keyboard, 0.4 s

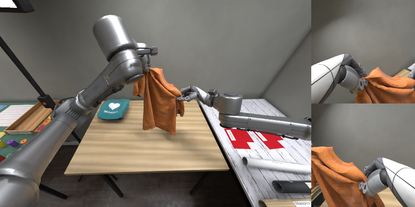R 119 365 473, -84 52 12, 6 -14 99, 0, tips 18 47 132, 26 62 135, 6 61 135, -11 56 131. L -38 202 470, 17 92 36, -7 38 -92, 0, tips 18 -45 133, 24 -60 136, 6 -58 135, -11 -53 132. Base. Camera 675, 0 65 76, 100 0 0

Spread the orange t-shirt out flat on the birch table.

R> d14 r18 w1 i2 l5 thumb 0 0 1
